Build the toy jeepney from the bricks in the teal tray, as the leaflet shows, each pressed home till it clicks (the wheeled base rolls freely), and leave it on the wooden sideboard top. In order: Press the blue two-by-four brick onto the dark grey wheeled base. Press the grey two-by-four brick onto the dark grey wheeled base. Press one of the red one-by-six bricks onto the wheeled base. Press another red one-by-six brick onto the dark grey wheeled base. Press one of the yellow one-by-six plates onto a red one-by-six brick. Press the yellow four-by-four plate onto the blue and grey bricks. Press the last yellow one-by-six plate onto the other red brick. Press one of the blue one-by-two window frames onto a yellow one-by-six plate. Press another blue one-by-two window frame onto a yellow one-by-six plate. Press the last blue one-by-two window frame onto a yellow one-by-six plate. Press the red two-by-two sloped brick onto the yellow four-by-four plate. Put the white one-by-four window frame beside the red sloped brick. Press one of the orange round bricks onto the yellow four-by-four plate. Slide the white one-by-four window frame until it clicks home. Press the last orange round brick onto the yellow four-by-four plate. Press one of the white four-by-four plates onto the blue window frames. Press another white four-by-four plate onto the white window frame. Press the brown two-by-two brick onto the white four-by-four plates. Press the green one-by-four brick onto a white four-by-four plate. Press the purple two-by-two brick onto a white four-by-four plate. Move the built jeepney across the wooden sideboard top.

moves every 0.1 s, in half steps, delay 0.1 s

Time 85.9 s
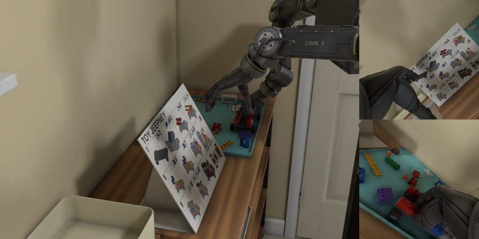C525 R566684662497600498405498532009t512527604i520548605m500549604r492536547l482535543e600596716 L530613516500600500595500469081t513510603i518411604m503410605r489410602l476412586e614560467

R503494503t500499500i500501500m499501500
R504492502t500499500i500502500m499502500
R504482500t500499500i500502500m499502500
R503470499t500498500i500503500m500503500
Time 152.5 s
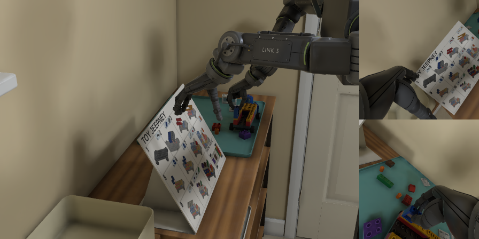C525 R551672659498600499406498534010t512526604i520548605m505549605r492536547l482535543e611580697 L512613509500600500588500453081t513510603i518411604m503410605r489410602l476412586e585559446

R502504501t501513496i499494498m500495498
R502500501t500501500i500499500m500499500
R502498501t500499500i500501500m500501500
R504492502t500499500i500502500m500502500
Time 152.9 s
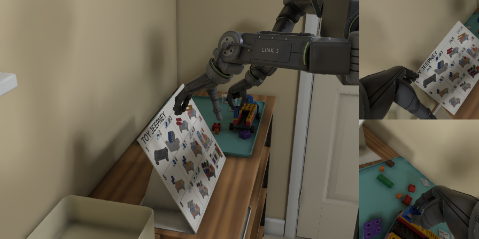C525 R551672659498600499406498534012t512524604i520549606m505550605r492536547l482535543e611580697 L512613509500600500588500453081t513510603i518411604m503410605r489410602l476412586e585560446

R504478502t500499500i500502500m500502500
R506460507500496500500t500498500i500503500m500503500
R514450537500484500500t500493500i500509500m500508500r500500501l500499503
R524450571501470498500t501496500r500498505
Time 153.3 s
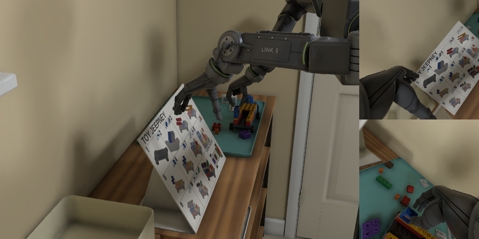C525 R552668660498600499405499532017t512522604i520552606m505553605r492536547l482535543e613579697 L512613510500600500588500453081t513510603i518411604m503410605r489410602l476412586e586560446

R536464598501460498500r500499504l501498505e615450498
R537478610500456500500l500500503e600458493
R538490608500458500500r500500502l500500502
R534494602500460500500l500500501
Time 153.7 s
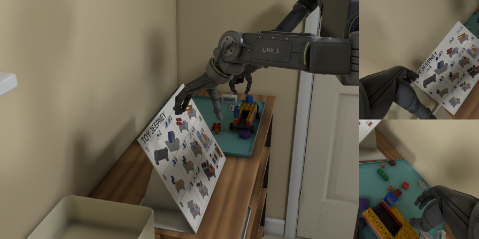C525 R558662676500600499400500509028t513519604i520559606m505559605r492535552l482534548e632570697 L512612510500600500588500453081t513510603i518411604m503410605r489410602l476412586e586560446

R529496589500466500500r500500502l500500501
R522496572501472503500r500500502l500500501
R515496558501478503500
R515498549502480501500
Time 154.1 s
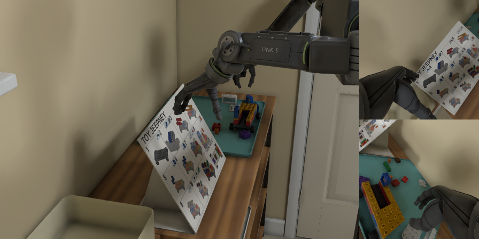C525 R562661692500600499401499489028t513519604i520559606m505559605r492534554l482534549e632560697 L512613510500600500588500453081t513510603i518411604m503410605r489410602l476412586e585559446

R518500548503478499500r500499501
R525504565503472499500
R532508588500464500500
R536524603500458500500l501499501
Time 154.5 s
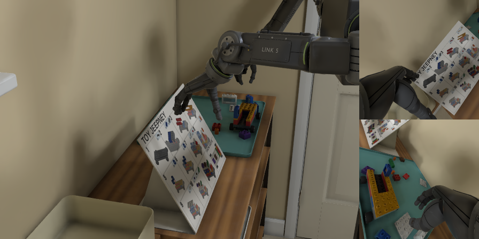C525 R565661702499600500404499474028t513519604i520559606m505559605r492534555l482534549e623554697 L512613510500600500588500453081t513510603i518411604m503410605r489410602l476412586e585560446

R537542605501456498500
R534566588501462498500
R529582566501474498500
R520580538503486499500
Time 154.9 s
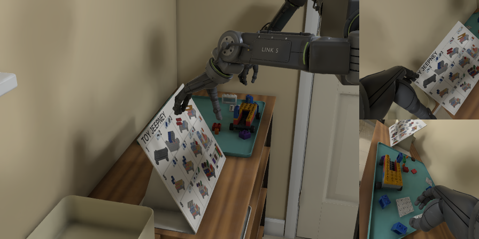C525 R571670720500600499414499450028t513519604i520559606m505559605r492533555l482533550e619566698 L512613510500600500588500453081t513510603i518411604m503410605r489410602l476412586e586560446

R510566516503494499500
R501540503
hold
hold
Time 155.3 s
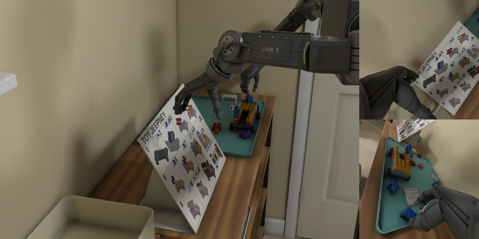C525 R573681723500600499416500446028t513519604i520559606m505559605r492533555l482533550e623585697 L512612510500600500588500453081t513510603i518411604m503410605r489410602l476412586e585560446

R501500498
hold
hold
R499506497
R496518498502498501500
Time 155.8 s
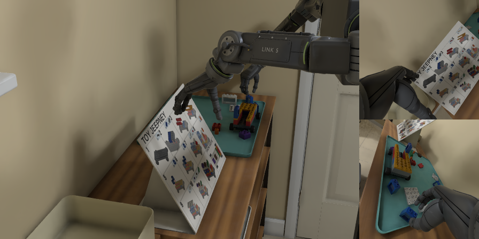C525 R573681723500600500416500446028t513519604i520559606m505559605r492533555l482533550e623586697 L512613510500600500588500453081t513510603i518411604m503410605r489410602l476412586e585560446

R496524498
R499524497
R501516498
hold
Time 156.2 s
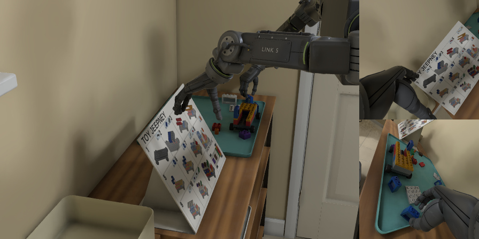C525 R572685723500600500416500445028t513519604i520559606m505559605r492533555l482533550e622590695 L512613510500600500588500453081t513510603i518411604m503410605r489410602l476412586e585560446

hold
hold
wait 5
Rt500505500i500494500m500495500
Ri500493500
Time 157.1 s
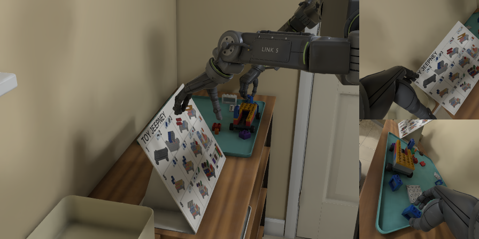C525 R572686723500600501416500445027t513519604i520559606m505559605r492533555l482533550e622592695 L512613510500600500588500453081t513510603i518411604m503410605r489410602l476412586e585560446

Rt500505500i499493500m500495500
Rt500504500i499493500m500494500
Rt500504500i500493500m500495500
Rt500504500i500493499m500494500
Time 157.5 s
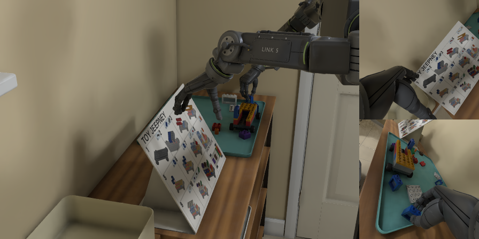C525 R572686723500600501416500445014t513525605i520551606m505552606r492533555l482533550e622592695 L512613510500600500588500453081t513510603i518411604m503410605r489410602l476412586e585560446

Rt500503499i500496499m500499499
Rt501510497i499495498m500497498r500501499l500500499
R503498499t502517495i498493497m500494497r500500497l500500498
Rt502518494i498491497m500493497
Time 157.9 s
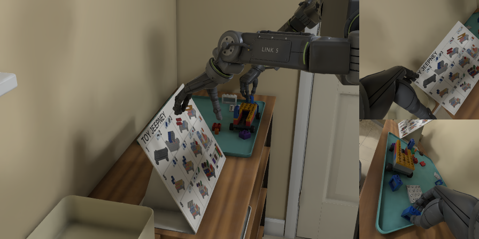C525 R572686723500600501416500445012t513525605i521548606m505550605r492534555l482533549e622592695 L512613510500600500588500453081t513510603i518411604m503410605r489410602l476412586e585560446

R501490498t502518494i498490496m499492496l501500498
R501474498r500500498l501500498
R502450496499502502500r500500498
R501422489499506502500m500492497r500500498l500500498
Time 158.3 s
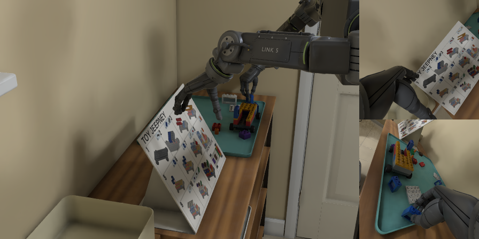C525 R572683723500600501416500445011t513526604i521548606m505550605r492533552l483533547e622590696 L512613510500600500588500453081t513510603i518411604m503410605r489410602l476412586e585560446

R497404472499510502500
R495400449498518499500r500500498l500500498
R494412427498526499500e473356492
R495432405498534499500
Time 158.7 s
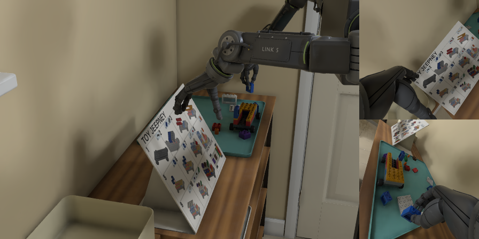C525 R571668718499600501412500452010t513526604i521548606m506550605r492533550l482533545e619568698 L512612510500600500588500453081t513510603i518411604m503410605r489410602l476412586e585560446

R494454394500540500500t503517494r500501499l500501499
R495476392498540499500
R495490401498538499500
R497496426498528499500r500501499l500501499
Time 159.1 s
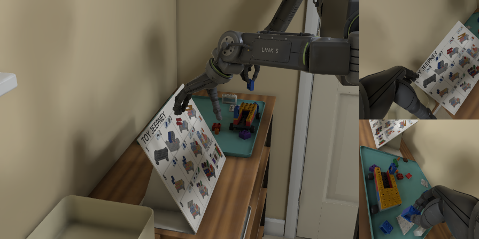C525 R569660700499600502403500474011t513526604i521548606m506550605r492534549l482534544e622551696 L512613510500600500588500453081t513510603i518411604m503410605r489410602l476412586e585560446

R498498448498516499500
R500498467498508499500
R499498473497508501500e568548496
R498500471497508501500r499501499e574566492
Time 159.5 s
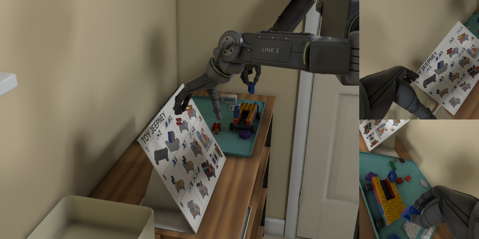C525 R569660691500600501401500485010t513526604i521548606m506550605r492535548l482535543e634555696 L512613510500600500588500453081t513510603i518411604m503410605r489410602l476412586e585560446

R495500467497506501500e563564492
R495500467499508502500e541550493
R496500471500508500500
R497500474500510500500
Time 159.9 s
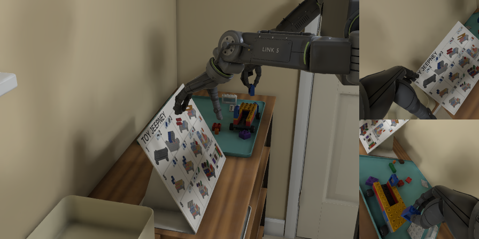C525 R568660686500600500401500490010t513526604i521548606m506550605r491536547l482535543e645565694 L512612510500600500588500453081t513510603i518411604m503410605r489410602l476412586e585560446

R497500463500514500500
R495500434500524500500
R489500405499534502500e510568492
R486502388501540503500e464550507
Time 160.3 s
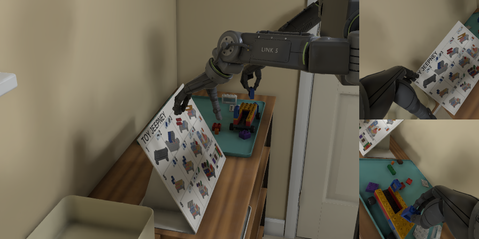C525 R567661678501600500400501501010t513526604i521548606m506550605r491536547l482535543e649573693 L512613510500600500588500453081t513510603i518411604m503410605r489410602l476412586e585560446

R484508391501540503500e396508529
R485520405501538503500e336480536
R487530423499530502500e318478526
R492536450498518504500e354494510
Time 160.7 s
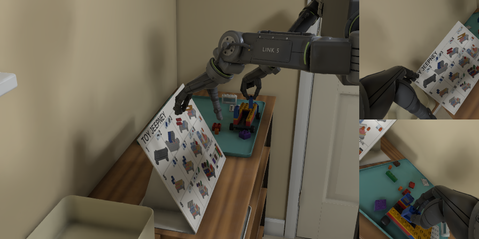C525 R564663659501600501403500524010t513526604i521548606m506550605r491536547l482535543e635577697 L512613510500600500588500453081t513510603i518411604m503410605r489410602l476412586e585560446

R497534472e411506496
hold
hold
R503500499
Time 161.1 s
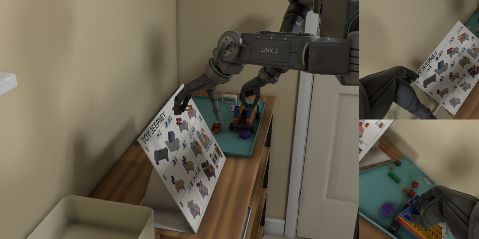C525 R563669654499600501404499530010t513526604i521548606m506550605r491536547l482535543e616576698 L512613510500600500588500453081t513510603i518411604m503410605r489410602l476412586e586560446

hold
hold
hold
R501502503500506500500
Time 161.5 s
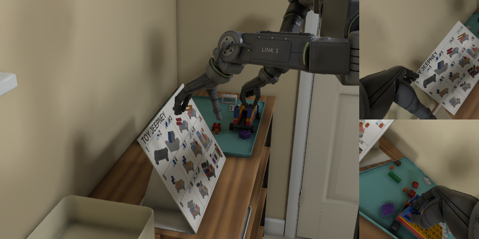C525 R563669654499600500404499529010t513526604i521548606m506550605r491536547l482535543e615577698 L512613510500600500588500453081t513510603i518411604m503410605r489410602l476412586e585560446

R502504505500510500500
R499504506502512501500
R499504506502510501500
R500506504
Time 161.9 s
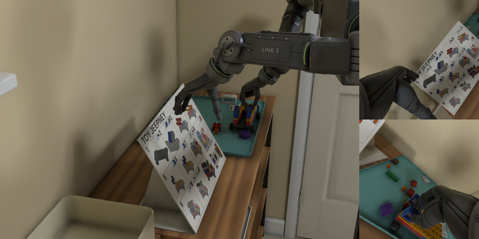C525 R563669655499600501406499535010t513526604i521548606m506550605r491536547l482535543e614577698 L512613510500600500588500453081t513510603i518411604m503410605r489410602l476412586e586560446

R502506501e496506498
R502504501e501508498
hold
R502502501
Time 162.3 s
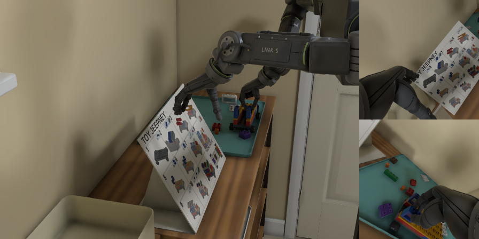C525 R563670656499600501407499536010t513526604i521548606m506550605r491536547l482535543e613578697 L512613510500600500588500453081t513510603i518411604m503410605r489410602l476412586e585560446

R503504499
R503504499
R503504499
hold
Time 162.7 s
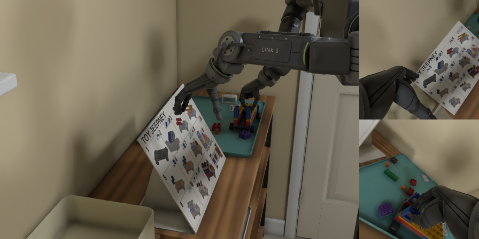C525 R563671656499600501407499536010t513526604i521548606m506550605r491536547l482535543e613578697 L512613510500600500588500453081t513510603i518411604m503410605r489410602l476412586e585560446

hold
hold
R502498501
R502496501t503518494i497489496r500501500e509502500
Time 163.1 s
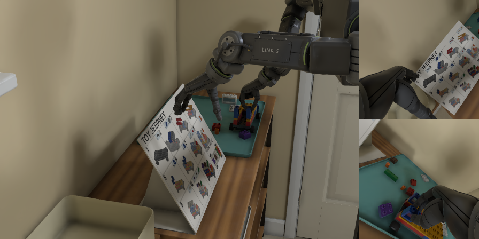C525 R563671656499600501407499536010t513526604i521548606m506550605r491536547l482535543e612578697 L512613509500600500588500453081t513510603i518411604m503410605r489410602l476412586e585560446

R503496499e509504500
R503498497e504504500
Re500502500
R501500498
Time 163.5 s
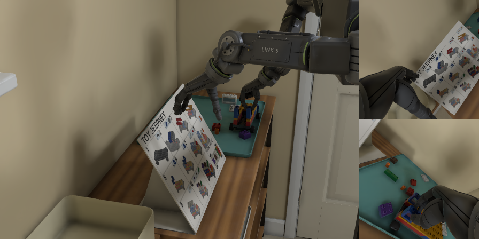C525 R563671655499600501407499536010t514526604i520549606m506549605r491536547l482535543e614579697 L512613510500600500588500453081t513510603i518411604m503410605r489410602l476412586e585560446

R503502499
R503504499
R503504499e502510496
R502504501
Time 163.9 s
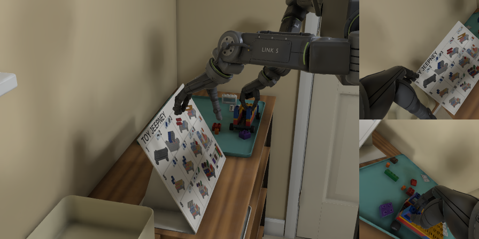C525 R563671655499600501407499536010t514526604i520549606m506549605r491536547l482535543e613579697 L512613510500600500588500453081t513510603i518411604m503410605r489410602l476412586e585560446

hold
hold
hold
hold
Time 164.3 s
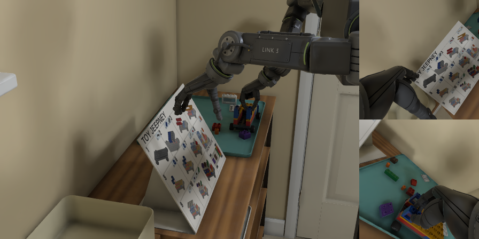C525 R563671655499600501407499536010t514526604i520548606m506549605r491536547l482535543e614579697 L512613509500600500588500453081t513510603i518411604m503410605r489410602l476412586e585560446

hold
R502506501t502521492
R502510501t503525490i498486495m499490496
R502514501i498486494m499490495
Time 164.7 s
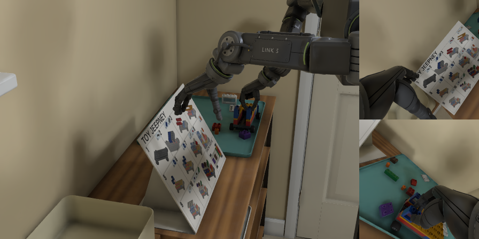C525 R563671655499600501407499536010t513526604i520548606m506550605r491536547l482535543e614580697 L512613509500600500588500453081t513510603i518411604m503410605r489410602l476412586e585560446

R503512499m499489495
R503510499
hold
hold
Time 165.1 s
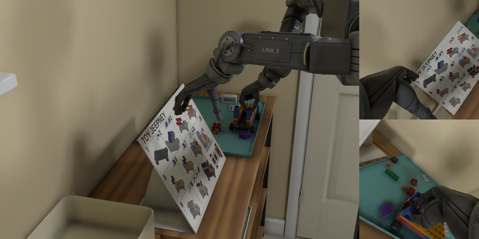C525 R563672655499600501407498536010t513526604i521548606m505549605r491536547l482535543e613580697 L512613509500600500588500453081t513510603i518411604m503410605r489410602l476412586e585560446

R503508503501500498500
hold
hold
hold
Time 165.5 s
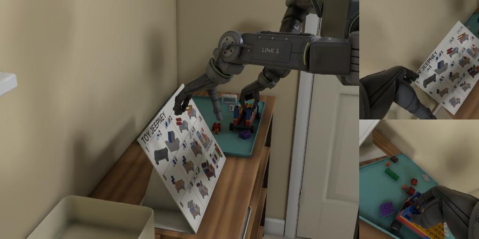C525 R563672655499600502407499536010t513526604i521548606m505549605r491536547l482535543e613580697 L512613509500600500588500453081t513510603i518411604m503410605r489410602l476412586e585560446

hold
R504502502t503520493i497490496m499493497
R504498502t501507498i499497499m500497499
R502496501t500499500i500501500m500501500
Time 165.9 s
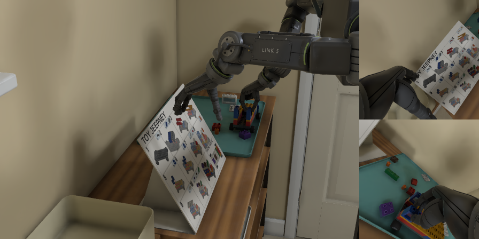C525 R563672655500600502407499536010t513526604i521548606m505549605r491536547l482535543e613580697 L512613509500600500588500453081t513510603i518411604m503410605r489410602l476412586e585560446

R502492501t500499500i500501500
R502480501t500498500i500501500m500502500
R506464507500498500500t500498500i500502500m500502500
R515458538500488500500t500495500i500507500m500506500r500499501l500500501
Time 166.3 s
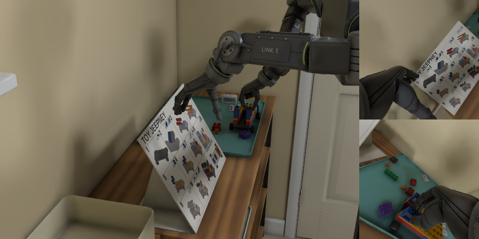C525 R563670656500600502407499536015t513523605i521550606m505551605r491536547l482535543e614579697 L512613510500600500588500453081t513510603i518411604m503410605r489410602l476412586e585560446

R524462573500476500500i500509500m500507500r500500503l501498502
R532474603498466499500t500498500i499507500r500499504l500499504
R538486619498460499500m500503500l500499503
R537494625497460501500r500498504
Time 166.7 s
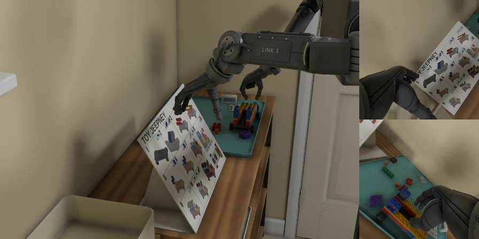C525 R567664668500600501402500522026t513519605i521558606m505558605r491535551l482533546e631571698 L512612510500600500588500453081t513510603i518411604m503410605r489410602l476412586e586560446

R538502623499460502500l500500503
R536520618500460500500r500499503
R535540609500464500500
R529562586498472499500r500500502
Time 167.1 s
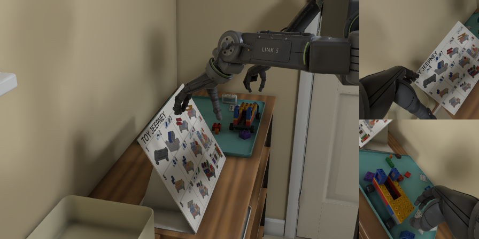C525 R573666690500600501400500497027t513519605i520559606m505559605r492534554l482533549e642563695 L512613510500600500588500453081t513510603i518411604m503410605r489410602l476412586e585560446

R521574560498480499500r500500501l501500501
R512568532500488500500
R505552513
R502530501
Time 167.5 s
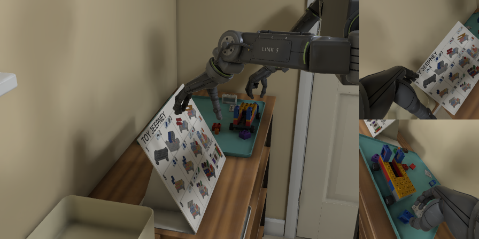C525 R577678701500600499401500485027t513519605i520559606m505559605r492534556l482533550e641573696 L512612510500600500588500453081t513510603i518411604m503410605r489410602l476412586e585560446

hold
hold
hold
hold
R502498501500498500500
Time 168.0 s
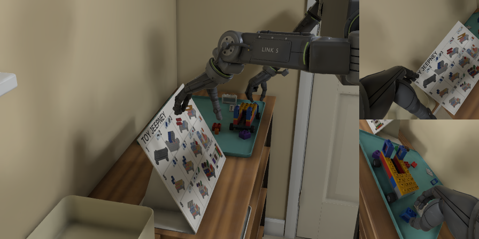C525 R577681701500600500401500485027t513519605i520559606m505559605r492534556l482533550e640576696 L512613510500600500588500453081t513510603i518411604m503410605r489410602l476412586e585560446

hold
R503500499e485492504
Re482490505
hold
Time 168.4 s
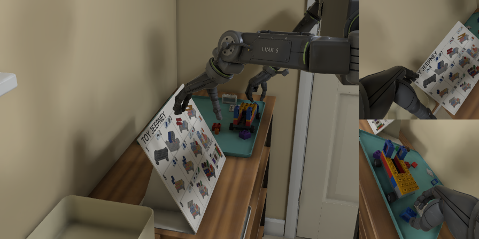C525 R577681701500600500401500484027t513519605i520559606m505559605r492534556l482533550e639576696 L512612510500600500588500453081t513510603i518411604m503410605r489410602l476412586e585560446

Re482490505
hold
Re478486505 Le499498502
Re477484507
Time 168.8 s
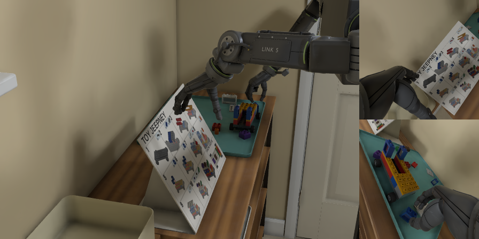C525 R577681701500600500401500484027t513519605i520559606m505559605r492534556l482533550e636574697 L512613510500600500588500453081t513510603i518411604m503410605r489410602l476412586e585559446

hold
Re480490504
Re479488503 Le500504500
hold
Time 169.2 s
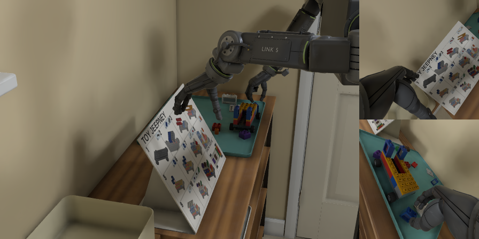C525 R577681701500600500401500484027t513519605i520559606m505559605r492534556l482533550e633572697 L512612510500600500588500453081t513510603i518411604m503410605r489410602l476412586e585559446

Re479490502 Le499506502
hold
R501504498e479496502 Le499500502
R498514499
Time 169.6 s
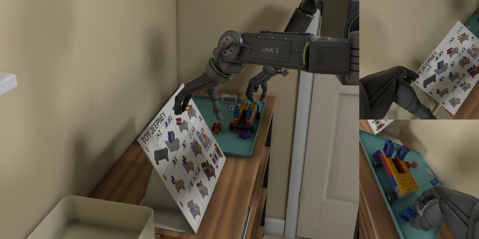C525 R577681701500600500401500484027t513519605i520559606m505559605r492534556l482533550e629570698 L512613510500600500588500453081t513510603i518411604m503410605r489410602l476412586e585560446

R498524499
R498526499500498500500
R501520498
R502510501
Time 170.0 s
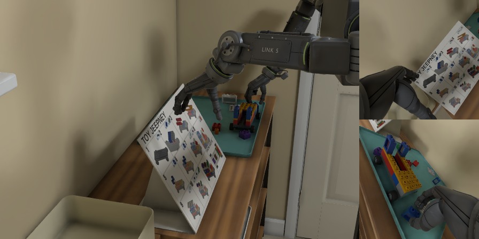C525 R576685701500600500401500483027t513519605i520559606m505559605r492534556l482533550e626573698 L512613510500600500588500453081t513510603i518411604m503410605r489410602l476412586e585560446

hold
hold
hold
Rt500506500i500493500m500495500
hold
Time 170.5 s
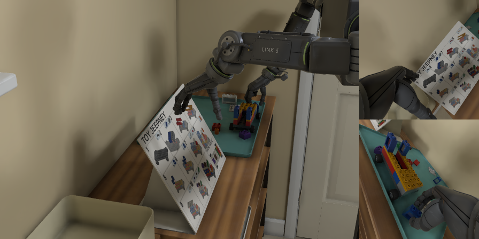C525 R576686701500600500401500483026t513520605i520559606m505559605r492534556l482533550e625574698 L512613510500600500588500453081t513510603i518411604m503410605r489410602l476412586e585560446

Rt500505500i500493500m500495500
Rt500505500i500493500m500495500
Rt500505500i500493500m500495500
Rt500500499i499498499m500495500
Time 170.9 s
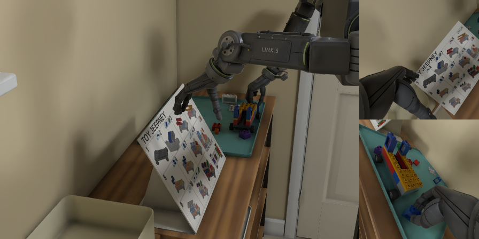C525 R576686701500600500401500483013t513525605i521551606m505552606r492534556l482533550e625574698 L512613510500600500588500453081t513510603i518411604m503410605r489410602l476412586e585560446

Rt500505498i499495498m500498499
R503500499t501512496i498493497m500497497r500500498l500500499
Rt502519494i498491497m499495497l500500498
Rt502519494i498490497m499493497r500500497
